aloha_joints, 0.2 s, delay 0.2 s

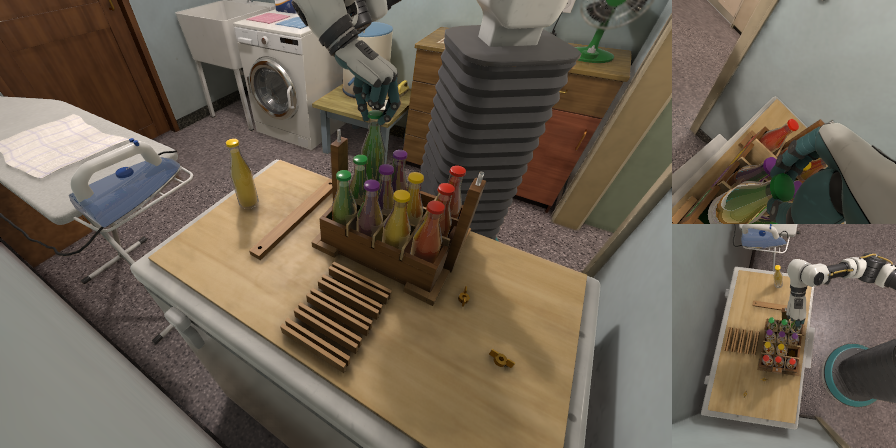R joints 24 65 92 100 -91 -55, 436 -448 1121, 6 4 -100, 44 90 6, 18, tips 13 29 124, 24 61 126, 6 62 126, -10 43 56, -22 42 51. Torso joints 448. Base. Camera 1053 -531 1425, -71 -1 -70, 2 100 -3
[0.421, 1.141, 1.606, 1.746, -1.591, -0.957, 0.18, 0.013, 0.029, 0.124, 0.024, 0.061, 0.126, 0.006, 0.062, 0.126, -0.010, 0.043, 0.056, -0.022, 0.042, 0.051, 0.448, 0.000, 0.000, 0.000]

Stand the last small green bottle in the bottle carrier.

[0.326, 1.084, 1.577, 1.685, -1.521, -1.038, 0.03, 0.015, 0.047, 0.119, 0.022, 0.050, 0.123, 0.006, 0.054, 0.122, -0.010, 0.043, 0.056, -0.021, 0.041, 0.051, 0.448, 0.000, 0.000, 0.000]
